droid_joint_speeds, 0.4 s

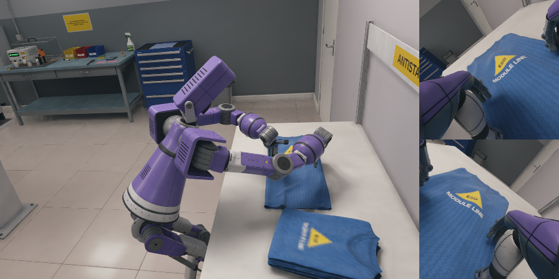R joints 95 22 -43 50 71 -70 -41, 688 -150 47, 0 0 -100, 61 80 0, 63, tips 15 8 124, 21 85 125, 4 86 125, -13 85 122. L joints 113 4 -95 87 54 -109 128, 530 -27 57, 0 0 -100, -67 -74 0, 62, tips 15 -8 124, 21 -86 125, 4 -85 125, -13 -86 121. Torso joints 367. Base. Camera -321 -1161 939, 36 81 -46, 88 -45 -11

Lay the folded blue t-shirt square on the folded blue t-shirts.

[-0.01, -0.01, 0.00, -0.02, 0.00, 0.02, -0.01, 0.34, 0.000, 0.000, 0.000, 0.000, 0.000, 0.000, 0.000, 0.000, 0.000, 0.000, 0.000, 0.000, 0.03, -0.09, -0.14, -0.15, 0.13, 0.06, 0.21, 0.35, 0.000, 0.000, 0.000, 0.000, 0.000, 0.000, 0.000, 0.000, 0.000, 0.000, 0.000, 0.000, 0.000, 0.000, 0.000, 0.000]
